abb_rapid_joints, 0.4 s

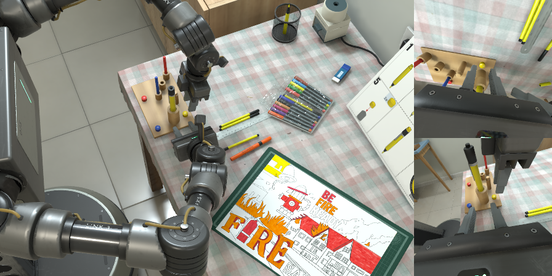R joints 92 24 -118 98 -7 24 73, 498 35 831, -17 85 -50, 98 20 0, 34. L joints 105 13 -116 87 -70 26 -9, 532 127 816, -17 -3 -98, 15 -99 0, 29. Torso joints 601. Base. Camera 398 -760 2107, 10 51 -86, 98 -20 0
T_ROB_R: MoveAbsJ [92.3,24.4,-118.1,97.8,-6.9,23.8,73.1], vmax, fine, tool0;
T_ROB_R: g_MoveTo 33.8;
T_ROB_L: MoveAbsJ [104.9,12.8,-115.8,86.6,-70.0,25.7,-8.6], vmax, fine, tool0;
T_ROB_L: g_MoveTo 28.7;
Set_torso [601.5];
Set_base [0.0,0.0,0.0];

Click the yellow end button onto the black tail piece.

T_ROB_L: MoveAbsJ [102.5,12.6,-116.4,85.9,-68.7,23.7,-8.8], vmax, fine, tool0;
